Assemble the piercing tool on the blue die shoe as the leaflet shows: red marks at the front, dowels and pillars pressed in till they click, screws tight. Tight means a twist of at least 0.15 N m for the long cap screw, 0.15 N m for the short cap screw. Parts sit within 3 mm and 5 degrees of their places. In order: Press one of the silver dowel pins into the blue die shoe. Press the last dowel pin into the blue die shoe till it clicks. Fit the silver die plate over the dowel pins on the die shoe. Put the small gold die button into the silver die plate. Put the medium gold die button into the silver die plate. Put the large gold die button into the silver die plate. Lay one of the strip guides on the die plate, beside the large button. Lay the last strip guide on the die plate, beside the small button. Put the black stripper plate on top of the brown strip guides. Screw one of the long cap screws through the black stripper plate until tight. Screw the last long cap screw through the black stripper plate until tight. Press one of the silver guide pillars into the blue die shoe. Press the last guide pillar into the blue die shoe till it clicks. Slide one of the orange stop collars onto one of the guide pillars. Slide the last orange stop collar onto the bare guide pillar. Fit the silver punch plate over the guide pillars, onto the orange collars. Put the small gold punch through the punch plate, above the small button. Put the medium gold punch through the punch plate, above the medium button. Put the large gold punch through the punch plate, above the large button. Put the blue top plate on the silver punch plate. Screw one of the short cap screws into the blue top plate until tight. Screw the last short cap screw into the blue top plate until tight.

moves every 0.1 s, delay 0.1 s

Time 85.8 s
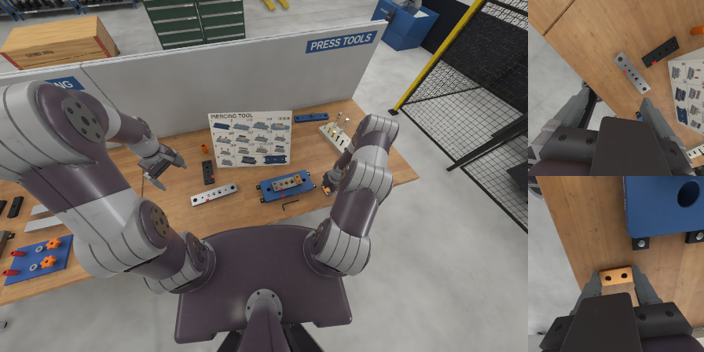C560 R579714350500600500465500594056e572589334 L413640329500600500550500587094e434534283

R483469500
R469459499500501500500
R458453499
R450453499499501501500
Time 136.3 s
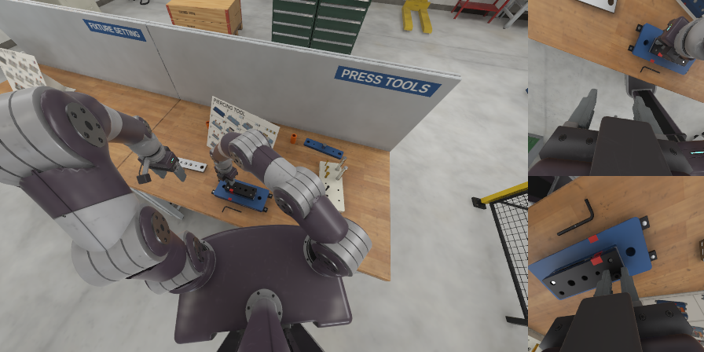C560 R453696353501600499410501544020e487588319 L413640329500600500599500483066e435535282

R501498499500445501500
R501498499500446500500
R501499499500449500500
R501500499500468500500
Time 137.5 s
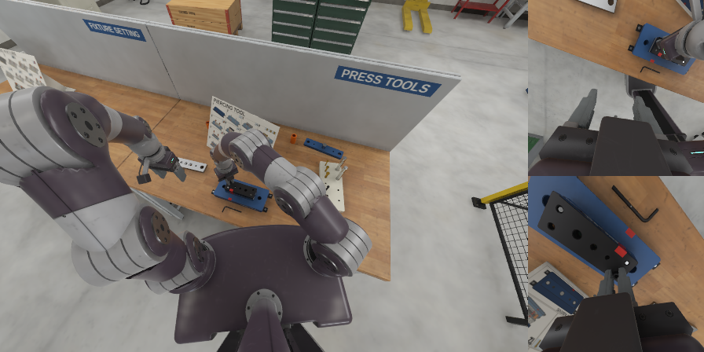C560 R453696353500600499415500448012e488588319 L413640329500600500599500483066e435535282

R501499499501544500500
R501499499500554500500
R501499499500556500500
R501499499500556500500
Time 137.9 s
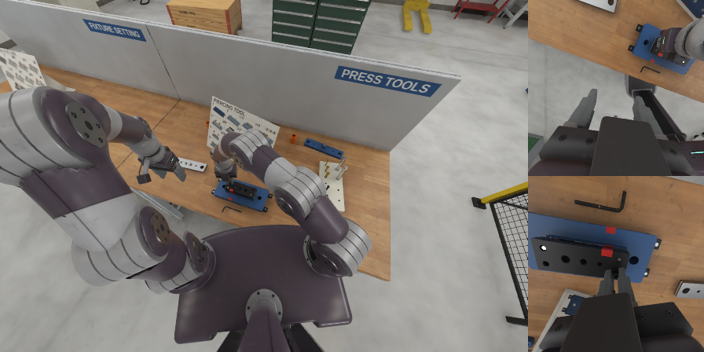C560 R453696353500600500400500509012e488588319 L413640329500600500599500483066e435535282

R501499499500556500500
R502499499500556500500
R502499499500556500500
R502499499500556500500e498498502 Le500501501
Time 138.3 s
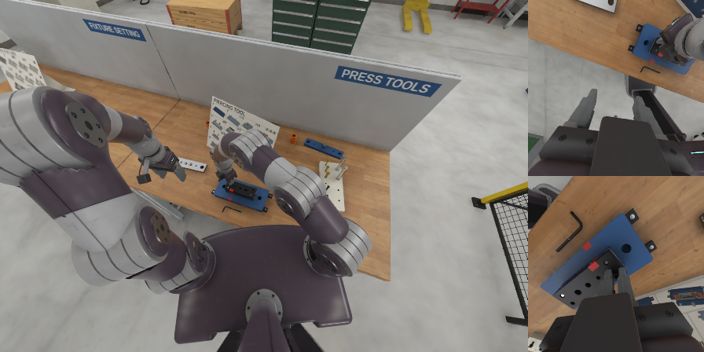C560 R453696353500600500448500586012e488588319 L414640329500600500599500483066e436535282

R502499499500556500500
R502499499500556500500
R502499498500556500500
R502499498500556500500
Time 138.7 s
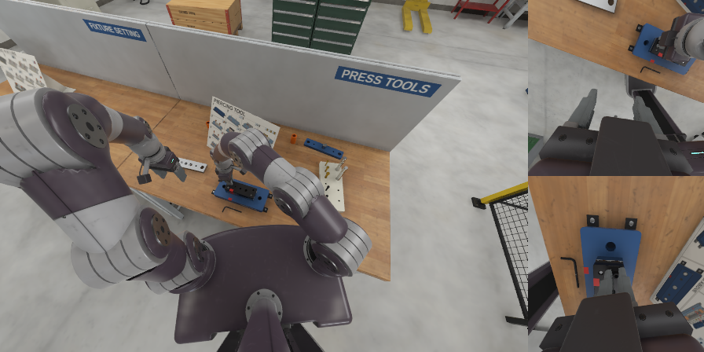C560 R453696354500600500529500596012e487588319 L414640329500600500599500483066e436536282

R502498498500555500500
R502498498500556500500
R502498498500557500500
R502498498500557500500
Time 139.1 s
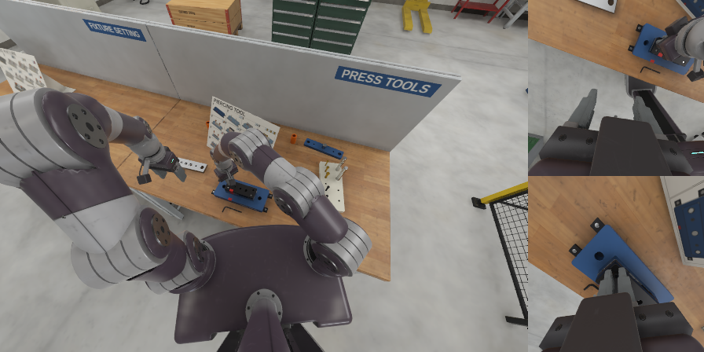C560 R453696353500600500585500552012e487588319 L414640329500600500599500483066e436536281

R502498498500556500500
R502498498500555500500
R501498498500556500500
R501498498500556500500
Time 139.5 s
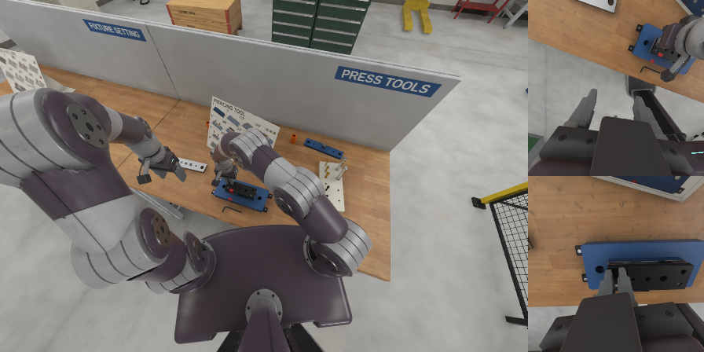C560 R453696354500600500596500472012e488588319 L414640329500600500599500483066e436536281

R501498498500556500500
R501498498500556500500
R501498498500556500500
R501498498500556500500
